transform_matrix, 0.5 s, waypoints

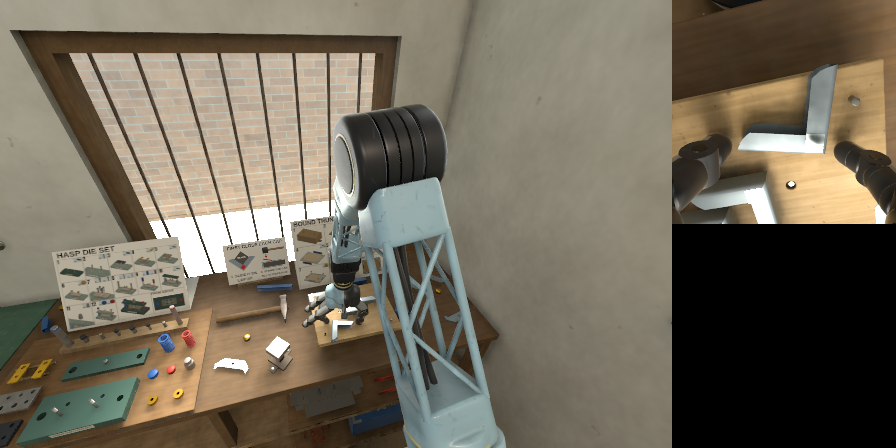R 578 43 93, -1 0 -100, 24 97 0, 90, tips 0 -58 176, 30 125 157, 0 55 178, -30 125 157. Base. Head -12 33. Camera 27 185 870, 82 -18 -55, -21 -98 0
matrix: -0.972 0.236 -0.007 0.578 0.236 0.972 -0.002 0.043 0.006 -0.003 -1.000 0.093; gripper: 0.090; thumb: 0.000 -0.058 0.176; index: 0.030 0.125 0.157; middle: 0.000 0.055 0.178; ring: -0.030 0.125 0.157
base: 0.000 0.000 0.000
head: -0.212 0.584

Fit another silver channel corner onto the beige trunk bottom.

matrix: -0.972 0.235 -0.005 0.577 0.235 0.972 -0.001 0.044 0.004 -0.002 -1.000 0.091; gripper: 0.070; thumb: 0.000 -0.047 0.176; middle: 0.000 0.043 0.178
